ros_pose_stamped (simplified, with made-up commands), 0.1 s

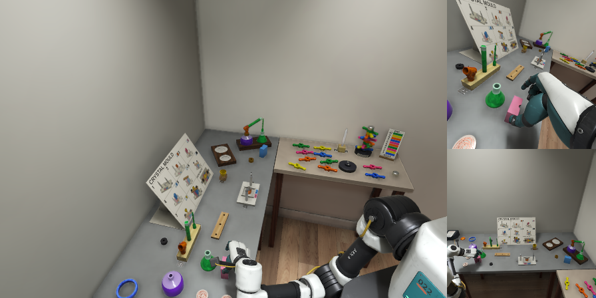R 403 -401 98, 29 -31 -91, -38 -90 19, 46, tips 16 5 124, 15 88 125, 6 44 74, -10 40 66, -22 40 59. Base. Camera 530 144 974, -19 -80 -56, -97 25 -3
pose: {position: {x: 0.4027, y: -0.4008, z: 0.0977}, orientation: {x: 0.960, y: -0.177, z: 0.172, w: 0.129}}
gripper: {position: 0.0464}
thumb: {thumb_x: 0.0156, thumb_y: 0.0046, thumb_z: 0.1244}
index: {index_x: 0.0155, index_y: 0.0884, index_z: 0.1254}
middle: {middle_x: 0.0064, middle_y: 0.0436, middle_z: 0.0742}
ring: {ring_x: -0.0097, ring_y: 0.0401, ring_z: 0.0658}
little: {little_x: -0.0216, little_y: 0.0396, little_z: 0.0590}
base: {forward: 0.0000, left: 0.0000, turn_left: 0.000}

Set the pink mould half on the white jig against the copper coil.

pose: {position: {x: 0.4012, y: -0.3963, z: 0.0967}, orientation: {x: 0.961, y: -0.187, z: 0.152, w: 0.134}}
gripper: {position: 0.0461}
thumb: {thumb_x: 0.0155, thumb_y: 0.0047, thumb_z: 0.1244}
index: {index_x: 0.0155, index_y: 0.0885, index_z: 0.1253}
middle: {middle_x: 0.0064, middle_y: 0.0435, middle_z: 0.0735}
little: {little_x: -0.0214, little_y: 0.0396, little_z: 0.0584}
base: {forward: 0.0000, left: 0.0001, turn_left: 0.000}
